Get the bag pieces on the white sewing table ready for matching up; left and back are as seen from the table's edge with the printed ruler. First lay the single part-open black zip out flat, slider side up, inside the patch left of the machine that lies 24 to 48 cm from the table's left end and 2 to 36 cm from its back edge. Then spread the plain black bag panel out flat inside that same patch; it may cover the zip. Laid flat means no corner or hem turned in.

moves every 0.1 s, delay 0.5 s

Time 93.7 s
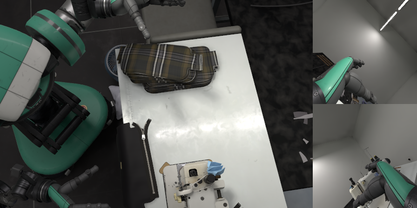C572 R463699262592500539535460415096t515488623i521606624m504606625r487607622l472604602e359778256 L504651356572497430433525430096t515512623i521394624m504394625r487393622l472396602e464704442

hold
Lm500502500
Li498500500m500519499r500511501l500502501
Li496500500m500544485r500542494l502524507
Li495500500m502555462r502564467l506554496
Lm502542456r503551448l507561468
Li498500500m502518469r502524456l505539455
Lr501504479l501511465
Lm500501494l500499483
Lm500500495r500500498
Rm500498500 Lr500499496l501500497
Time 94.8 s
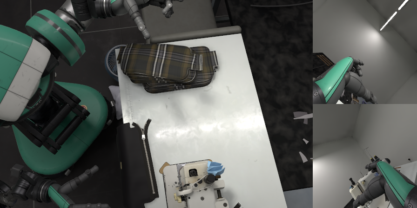C572 R463699262592500539535460415096t515488623i521606624m504606625r487607622l472604602e359778256 L504651356572497430433525430076t515512623i517395624m505447600r488449603l476437606e464704442

Ri498500500m500481499r500489501l500498501 Lr500499496
Ri496500500m500456485r500458494l502476507 Lr500500498
Ri495500500m502445462r502437467l506446496 Lr500500499
Rm502458456r503449447l507439468
Ri498500500m502482469r502476456l504462454
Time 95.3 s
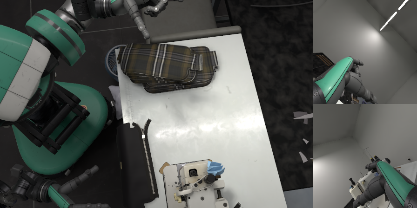C572 R463699262592500539535460415096t515488623i521606624m504606625r487607622l472604602e359778256 L504651356572497430433525430072t515512623i516395624m506456575r490461570l478461561e464704442

Rr501496479l502488463
Rm500499494l500500483
Ri500499500m500500495r500501495l501500494
R501501500499499501500t500506501i500494501 L501502497501500501500t500494501i500505501
R502503499498497502500t500511501i500489501 L503504491503501502500t500489501i500511501
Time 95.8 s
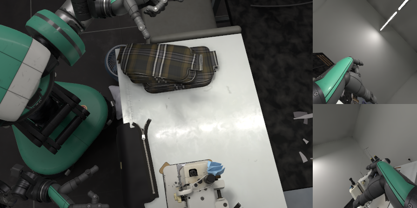C572 R463699262592500539535460415072t515488623i516604624m506545585r490540581l478542587e359778256 L504651356572497430433525430072t515512623i516395624m506456574r490460567l479461560e464704442

R504506497496494504500t500512501i500485501 L506508484505502504500t500489501i500511501
R505508496495492505500t500513500i500486500 L507510479507502505500t500490500i499512496
R506509496494490507500t500513500i500487500 L508513475508502506500t500490494i499513487
R507509496493490507500t500513500i500487500 L509515472509502507500t500488486i501514483
R508509496493489507500t500513500i500487500 L509518471509503507500t500488483i501511487
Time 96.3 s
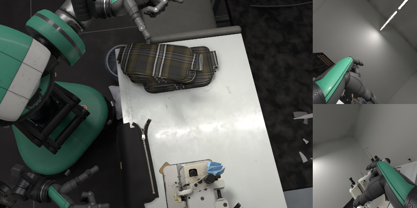C572 R463700262592501539536460416066t515491624i516601625m506544575r490540566l479539559e359778255 L504651355572498430433525430067t515509624i516398625m506456574r490460567l479461560e464704442

R508510496493489507500t500511500i500488500 L509520470509503507500t501491487i502510494
R508510496493489508500t500510500i500490500 L508522470510503507500t501489494i501510499
R507510496493489508500t500509500i499496500 L506523470510503508500t501490498i501505500
R507510495493489508500t500505500 L505524471510503508500t501489500i500505500
R508510496493490508500t501510498i501487497m500500499r500500499l500501499 L504526471510503508500t500497500i500503499l500500499
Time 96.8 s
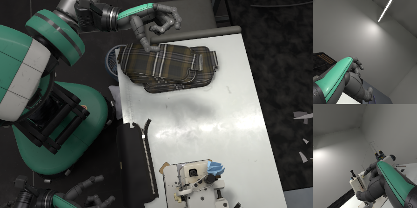C572 R466704261584514552552456427035t515511624i516579625m506544574r490540566l479539559e352768244 L508658343569514429428527436036t516489616i516421611m506456574r490460567l479461560e461692441

R509510496493490507500t500501500i500497500m501500500r500499500l500501500 L503528472510503507500t500495498i502510496m500500498r500500497l500500498
R509511497493489507500t500507499i501494499m500500499r500500499 L502529473509504507500t500503500i500502500m501500500r500500499l500500499
R508511497493489508500t501520494i502484494m500500498r500500498l500500499 L500530474509504507500t501499500i500500501m500500501l500500501
R508510498493489508500t500503500i500498500m499500500r500501500l500499500 L499532476510503508500t501499500i500502501m500500501l500500501
R508510498493489508500t500494502i499508502m500500501r500500501 L497533477510503508500t501488496i502511495m500500497r500499498l500500498
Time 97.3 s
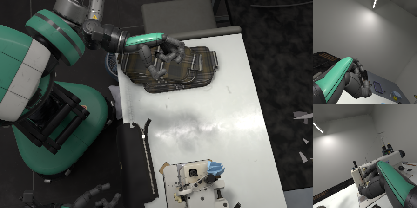C572 R470710259570531564571457444017t515525624i515569625m506544574r490540566l479539559e347752232 L511671328562535430421527445015t517474607i517432608m506456574r490460567l479461560e459677433

R509510498493489507500t499488503m500500502l500500501 L495534479509503507500t500499500i500501500m499500500r500500501l501500500
R509511498493489507500 L494535481509503507500i499495502m500500501r500500501l500500501e515499479
R509510498493489507500 L494536483510503507500e519504479
R509511498492490508500 L493537484510503508500t500502501e521508480
R509510498492490508500 L491536486510503508500i500499500e518507480
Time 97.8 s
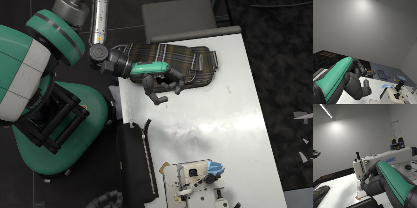C572 R473716258552547571585461463000t516537622i517555623m506544573r490540565l478539559e353747230 L511688315552554434415525453010t518472606i518437607m506456574r490460565l479461559e460667422

R509511498493490508500 L489536488509503508500e519509482
R509510498493489507500 L488536490509503507500e517509483
R509511499493489507500 L487538493510504507500e517512483
R509511499493489508500 L486538495510504508500e514511484
R509510498493490508500 L485536496510503508500e514511485
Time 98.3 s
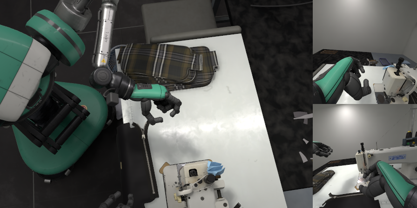C572 R477723257532562572594470484012t515528624i515566625m506544574r490540566l478539559e365745230 L508707307541570442410521462011t518471606i517435608m506457574r490460566l478461560e467666411

R508510499492490507500 L483535498510503508500e514512485
R508511499492490507500 L483535501510503508500e511511487
R509511499493489507500 L483534503509503508500e509510488
R508515499494490507500 L482533505509503507500e511514489
R507519499494492506500 L481531505510503507500e511513489
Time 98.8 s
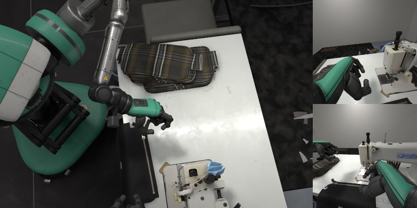C572 R481729256509573568598482506012t515528624i515566625m506544574r490540566l478539559e378739231 L501726303528584453406515470011t518471606i518435608m506457574r490460566l478461560e475671402

R505526500495494504500 L482529506509503507500
R503530500496496503500 L484525506508503507500e506509492
R501530500 L486521507507502506500e508513494
R500528500499499501500 L488517506506502505500e508513495
R500520500 L492512504504501503500e505508496
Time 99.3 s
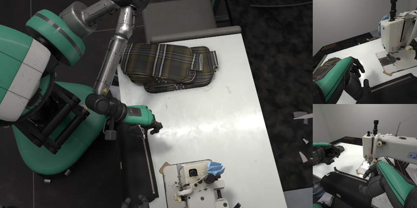C572 R484736255489580559597495525012t515528624i515566625m506544574r490540566l478539559e391732235 L491743305515593467403507476011t518471606i518435608m506457574r490460566l478461560e481677395

R500510500
hold
hold
hold
hold
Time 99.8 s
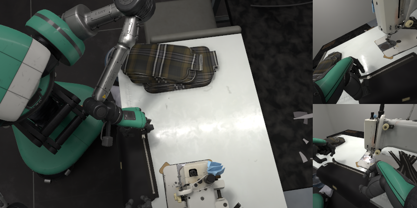C572 R485750254483582555595500530012t515528624i515566625m506544574r490540566l478539559e393735237 L484755308505598478402500481011t518471606i518435608m506457574r490460566l478461560e485682391

R500500500 L500501500
R501506502 L503506501
R503513504 L507512501
R504519505 L511517501
R505521505 L511520501500501500500
R503519503 L508518501e506513501
R501516502 L504516501e506514499
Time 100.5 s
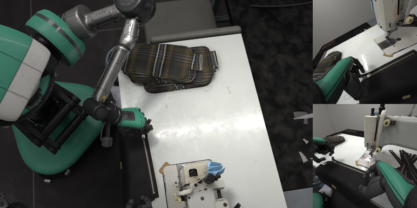C572 R486751254483582555595500530012t515528624i515566625m506544574r490540566l478539559e393736237 L483755309504598479402500481011t518471606i518435608m506457574r490460566l478461560e485683390

R500512500 L501512500e505513497
R500509500 L500510500e504510498
R500506500 Le503509499
hold
hold
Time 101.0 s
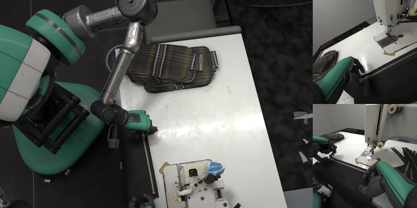C572 R488760256483582555595500530012t515528624i515566625m506544574r490540566l478539559e394739239 L487764309504598479402500482011t518471606i518435608m506457574r490460566l478461560e487687390

Ri499501500 L500500500
Rt498499500
Ri499502501 L500501500
Ri499502501 L501502500
Rt498499501
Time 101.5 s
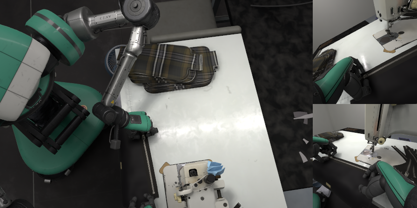C572 R488763256483582555595500530012t516528624i516565625m506544574r490540566l478539559e394741240 L487768309504598479402500482011t518471606i518435608m506457574r490460566l478461560e489692390

Ri498502501 L500501500
Ri498503500
R499504500t497499500
hold
hold
L501501499
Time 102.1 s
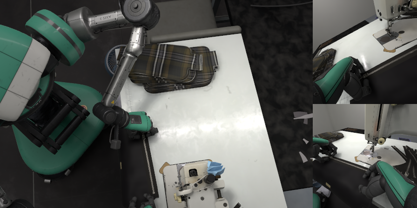C572 R488763256483582555595500530012t516527624i516565625m506544574r490540566l478539559e394741240 L487768309504598479402500482011t518471606i518435608m506457574r490460566l478461560e489692390

Ri499503501 L501502499
L500503500
L500502500
hold
Ri499504500
Rt497498500
Lt499500500
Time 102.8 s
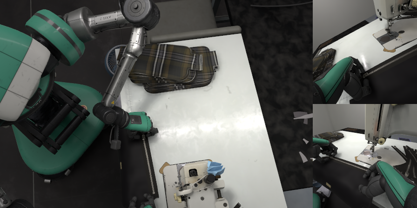C572 R488763257483582555595500530012t515528625i515566625m506544574r490540566l478539559e394741240 L487769309504598479402500482011t518471606i518435608m506457574r490460566l478461560e489692389

hold
L500500500
Li499500501
hold
Lt500498500i500502500
Rt497497500 Lt500495501i501505500
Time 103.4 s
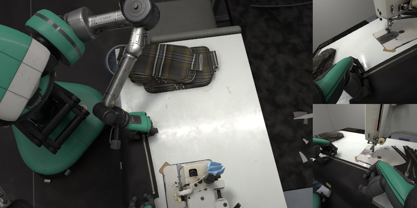C572 R487763257483582555595500530012t515528624i515566625m506544574r490540566l478539559e394741240 L487769309504598479402500482011t518471606i518435607m506457574r490460566l478461560e489692389

Ri499504501 Li501505500
Lt500497500i501505500
Lt500498500i500505500
Li500505500
Lt500498500i500505500
